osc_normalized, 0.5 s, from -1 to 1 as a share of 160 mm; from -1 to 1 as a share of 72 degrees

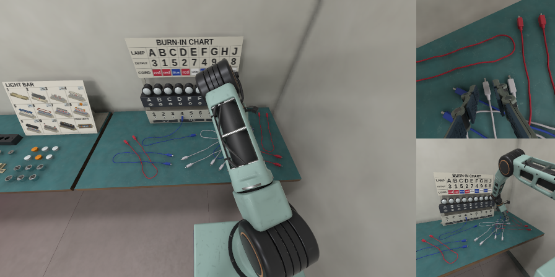R 584 -153 41, -11 -49 -86, -98 21 1, 30. Camera -3 130 708, 64 -4 -77, -6 -100 0

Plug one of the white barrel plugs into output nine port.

[-0.004, -0.006, -0.065, 0.000, 0.000, -0.002, 0.56]
